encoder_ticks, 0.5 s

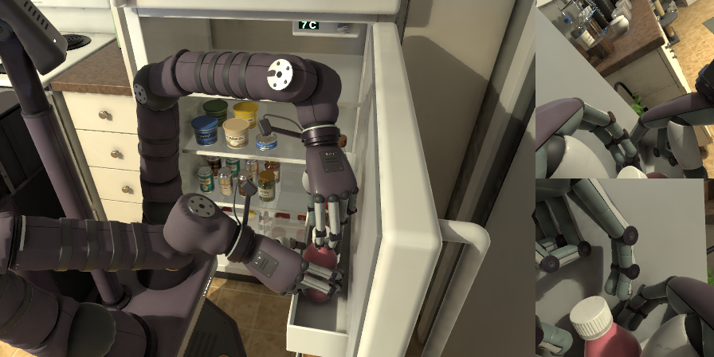R joints -10 -17 23 145 -91 29 160, 490 -44 26, 53 58 -62, 74 -67 0, 80, tips 15 -6 140, 24 89 140, 6 89 140, -9 32 70, -22 32 62. L joints 101 -20 126 77 27 70 -46, 486 -41 101, 2 -7 -100, -36 93 -7, 46, tips 15 -11 140, 23 -72 141, 6 -72 140, -9 -32 70, -22 -32 63. Torso joints 198. Camera 508 -546 585, -17 79 -59, 98 19 -2
1938,1854,2307,3694,1016,2380,3865,80,15,-6,140,24,89,140,6,89,140,-9,32,70,-22,32,62,3196,1819,3485,2926,2355,2842,1523,46,15,-11,140,23,-72,141,6,-72,140,-9,-32,70,-22,-32,63,198

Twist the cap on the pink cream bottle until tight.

1858,1791,2294,3616,1353,2495,3504,80,15,-6,140,24,90,140,6,89,140,-9,32,69,-22,32,63,2985,1930,3363,2932,2203,2883,1686,55,15,-8,140,23,-76,141,7,-77,140,-9,-33,69,-22,-32,62,198
